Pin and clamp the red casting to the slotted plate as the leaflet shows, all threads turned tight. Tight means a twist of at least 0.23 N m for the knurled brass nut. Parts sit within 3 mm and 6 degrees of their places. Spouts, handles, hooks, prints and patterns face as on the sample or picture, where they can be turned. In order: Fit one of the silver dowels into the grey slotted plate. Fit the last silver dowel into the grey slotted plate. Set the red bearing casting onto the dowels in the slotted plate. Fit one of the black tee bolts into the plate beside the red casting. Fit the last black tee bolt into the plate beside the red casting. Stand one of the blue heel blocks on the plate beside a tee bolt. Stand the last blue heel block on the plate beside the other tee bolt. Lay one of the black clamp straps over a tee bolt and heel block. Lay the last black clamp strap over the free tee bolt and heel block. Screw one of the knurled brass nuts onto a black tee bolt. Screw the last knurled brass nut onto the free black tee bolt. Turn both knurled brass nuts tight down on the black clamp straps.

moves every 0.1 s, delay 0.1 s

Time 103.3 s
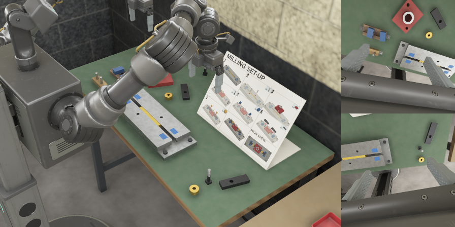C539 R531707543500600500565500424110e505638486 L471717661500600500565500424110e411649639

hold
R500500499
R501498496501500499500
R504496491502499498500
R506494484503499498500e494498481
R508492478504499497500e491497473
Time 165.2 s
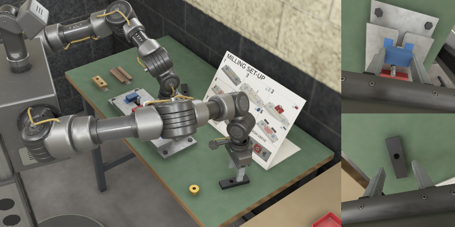C539 R558777508500600501469500595054e508687476 L500771562500600500419500441047e460680605

hold
hold
L500499500
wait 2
L499502500
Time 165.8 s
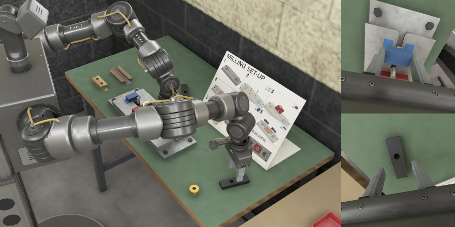C539 R558777508500600501469500595054e508687476 L500772562500600500419500441047e460681605

L499506500
L499510501500501500500
L499512501
L499512500
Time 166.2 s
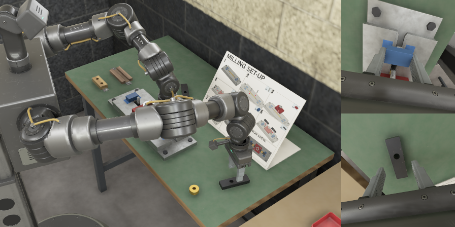C539 R558777508500600501469500595054e508687476 L500776563500600500418500442047e461684605

L500510500
L500507500
L500505500
L499502500
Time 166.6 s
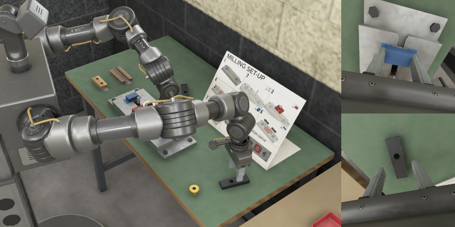C539 R558777508500600501469500595054e508687476 L500779563500600500418500442047e461686605

hold
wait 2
L500501500500500500515
hold
hold
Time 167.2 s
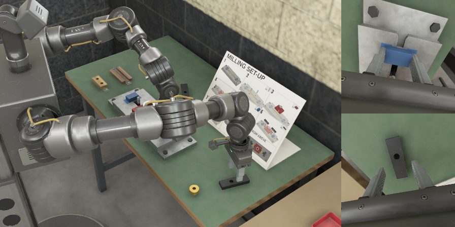C539 R558777508500600501469500595054e508687476 L500779563500600500418500442059e461687605

hold
L499497500
L499493500
L500484501
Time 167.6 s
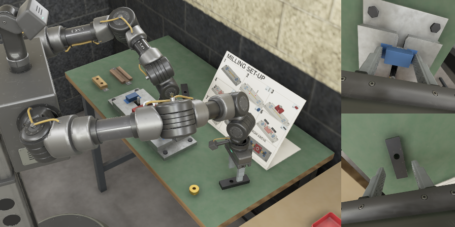C539 R558777508500600501469500595054e508687476 L500779563500600500418500442062e461686605

L501474501500501500500
L502468508500503500500
L503469518500505500500
L507477532500507500492
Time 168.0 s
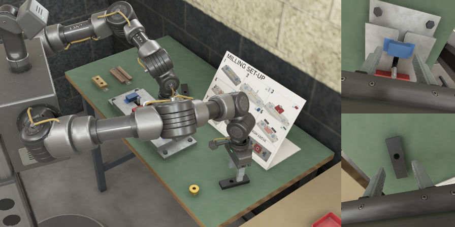C539 R558777508500600501469499595054e508687476 L500768565500600500417500444062e459678608

L511489546500509500500e493487524
L514498558500510500500
L515503562500511500500
L516506565500511500500
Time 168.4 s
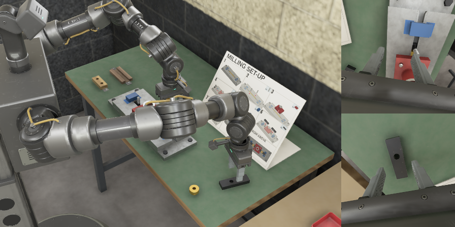C539 R558777508500600501469500595054e508687476 L505764584500600500410500456054e455675620

L516507565501511500500
L516507565501511500500
L515506564500511500500
L515507564500510500500e499517518
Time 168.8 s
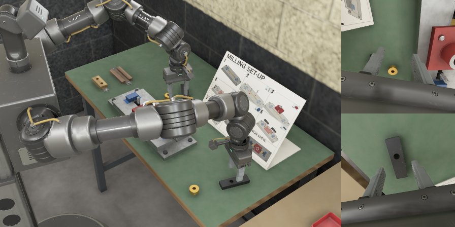C539 R558777508500600501469500595054e508687476 L510767608500600500405500469054e454676628

L515509560500510500500e501521513
L513514553501510500500e505526506
L510517540501509499500e506525502
L506518524501507500500e505523500
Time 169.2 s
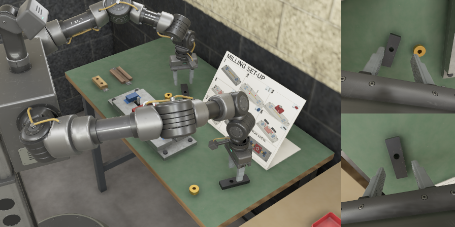C539 R558777508500600500469500595054e508687476 L516771635500600500401500485054e455687634

L503515511501505500500e503517501
L501510503
L500505500
hold
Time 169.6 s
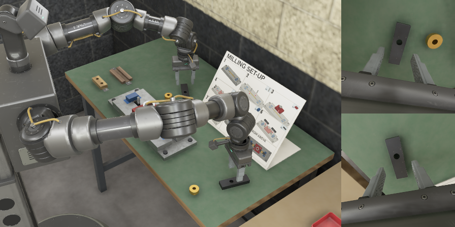C539 R558777508500600501469500595054e508687476 L517777640500600500400500491054e456692633

hold
R500504500499499500500 L499504500
R500509500 L499509500
R500517500e503517500 L500517500499500500500
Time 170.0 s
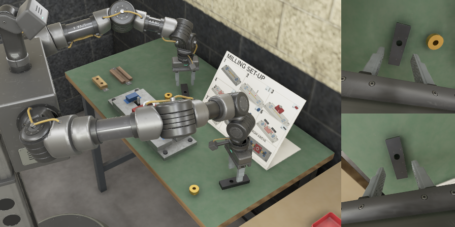C539 R558779508500600500468500595054e508688477 L517779640500600501400500490054e456693633

R500522500 L501522499
R499523499 L500522499
R500518500 L500518499
R499511500 L500511500500500499500
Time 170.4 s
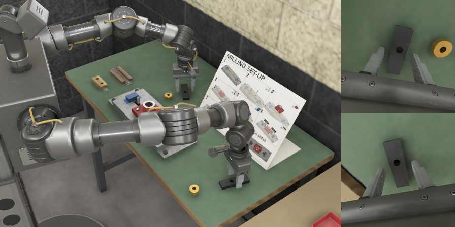C539 R558787508500600500468500595054e509694477 L517787640500600500400500490054e456698633

R499506500500500500460 L499506500500500499460e499509502
R500502500500500500460 L499502501500500500460
R500501500500500500460 L500500500500500500460
R500500500500500500464 L500500499500500500460
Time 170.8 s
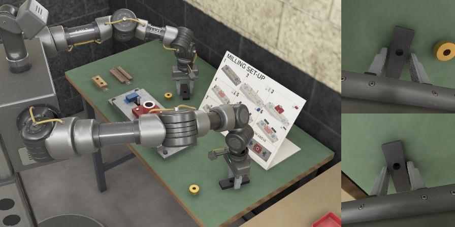C539 R558789508500600500468500595031e509697477 L517789640500600500400500491036e457702634

L500499500500500500470
hold
R500499500
R500495500 L500495500
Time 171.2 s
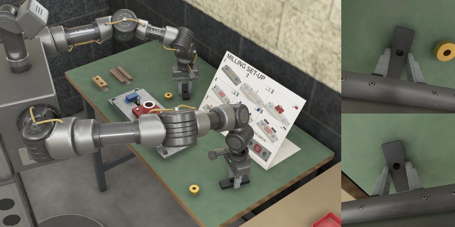C539 R558789508500600500468500595031e509697477 L517789640500600500400500491030e457702633

R500489500 L499489500
R499477501500502500500 L499477499500499500500
R496466502500504500500 L496467498500497500500
R489461509500509500500 L489461493500494500500
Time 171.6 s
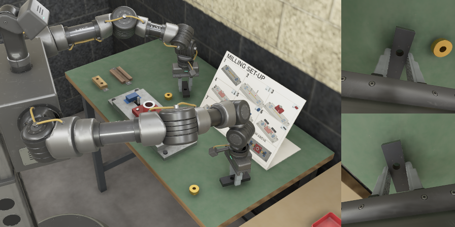C539 R558781509500600500471500596031e509692476 L517782639500600500401500489030e456697634

R481464518500515500500 L478463488500492500500
R470473531500520500500e496482500 L465470481500489500500e476470537
R460481540500524500500e496483505 L455478475500487500500e472467536
R454487546500525500500e496483512 L447484470500485500500e472471531
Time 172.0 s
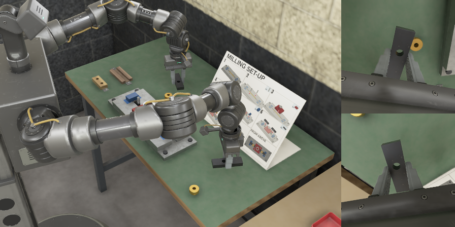C539 R549771517500600500493500600031e507686475 L507770633500600500403500477030e450687644

R452490547500526500500e496486518 L442487466499485500500e475474525
R452492547500526500500e496487524 L442489466499485500500e478478518
R452492548501526500500e495489528 L443490467499485501500e483483513
R452492549501526501500e494490533 L447491469499486501500e488490509
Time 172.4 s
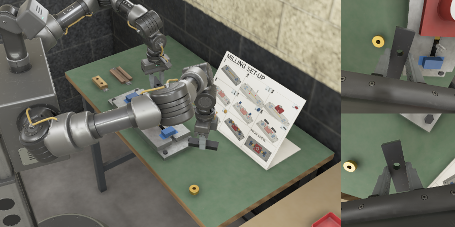C539 R527767539500600500534500594031e505678485 L482765618501600501411501454030e437675655

R452492549500526501500e492489537 L455491473499488501500e492493505
R452492549500526501500e491492540 L468494481500491501500e496494502
R452492548500525500500e488492541 L479497488500494501500e499497500
R457493543500523500500e486491539 L489500494
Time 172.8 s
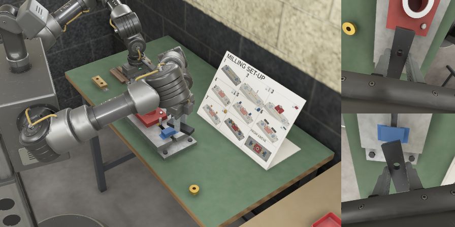C539 R509764556500600500562501579031e502676497 L469763610501600500418501443030e435673657

R463494537500520500500e486493534 L496503497
R474495526501515500500e490497524 L499503499
R484497516501509500500
R493500506500505500500
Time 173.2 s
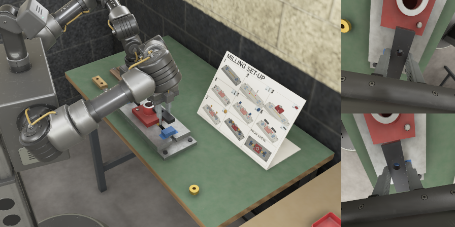C539 R495762571500600500580500560031e496673512 L467764609501600500419500442030e435673657

R498503501
hold
R500500500
hold
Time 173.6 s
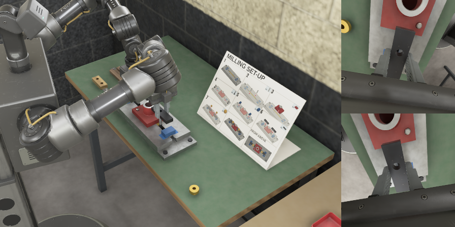C539 R494764571500600500581500558031e496674513 L467764609500600500419500442030e435673657

hold
R499502499 L500501500
R499505499 L500504500
R499508500 L500508500
R499509500 L499510499
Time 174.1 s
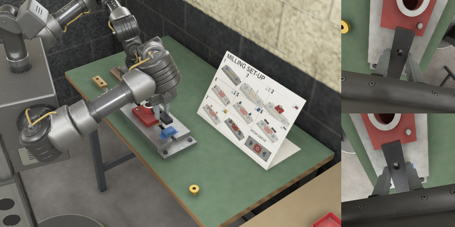C539 R494766571500600500581500558031e496676513 L467766609501600500419501442030e436675657

R499511500 L499511499
R500511499500499500500 L499511499
R500513499 L500512500
R500513500 L500513500
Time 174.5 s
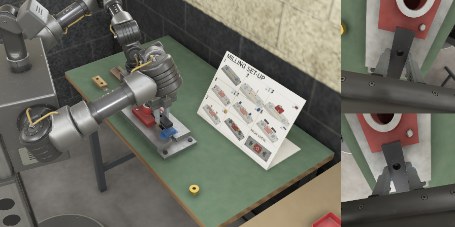C539 R494771571500600500581500559031e497679514 L467771609500600500419501442030e438679657

R499511500 L499510499
R499506500 L499506499
hold
L499500500
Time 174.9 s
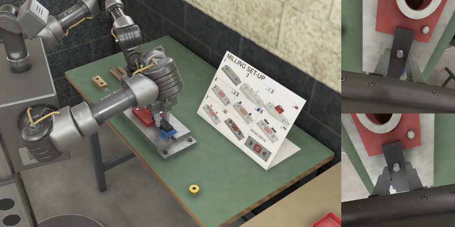C539 R494775571500600500581500559031e498682515 L467775609500600500419500442030e439681657

hold
R500500500
hold
R500501500500500500515 L500501500500500500515
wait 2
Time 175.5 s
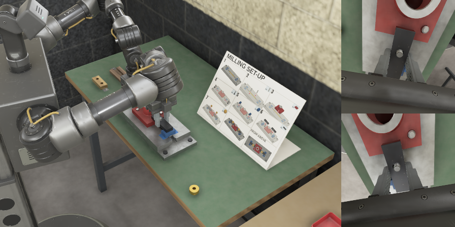C539 R494775571500600500581500559031e498682514 L467775609500600500419500442030e439682657

hold
hold
hold
R500497500 L500497500
R500493500 L500493500
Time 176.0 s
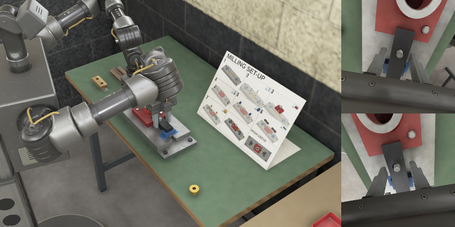C539 R494775571500600500581500559046e498682515 L467775609500600500419500442045e439682657

R501486498500498500500 L500485500500499500500e496486498
R501479495500495500500 L500475500500497500500
R504478488501487500500 L504471502500493500500
R507481479500476500500 L510474506500488500500
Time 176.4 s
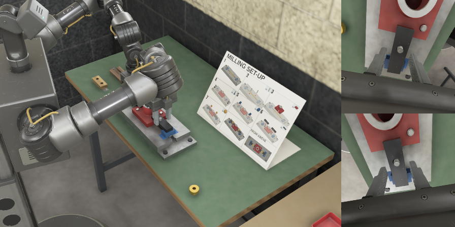C539 R494770570500600500579500561046e498678513 L467769609500600500420500441045e437677657

R512488470500464500511e502481472 L521485513500481500511e496488498
R515496463500454500500e504483467 L533501520500475500500e502499497
R516502457500448501500e505487462 L542514526500472500500e510513496
R517503455500446501500 L546522528500471500500e515522494
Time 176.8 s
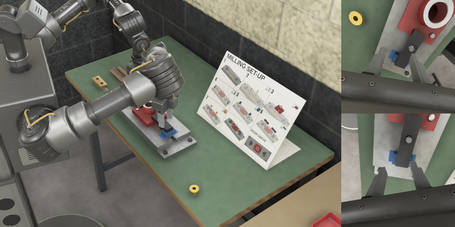C539 R499764557500600500533500594057e500670498 L477764616500600500441500419056e437674656

R517503456500447500500 L545525529500472500500e516524492
R516502456500447500500 L540524526500475500500e516523490
R516502457500446500500 L531519521500480499500
R516502457500446500500 L521513513501487499500
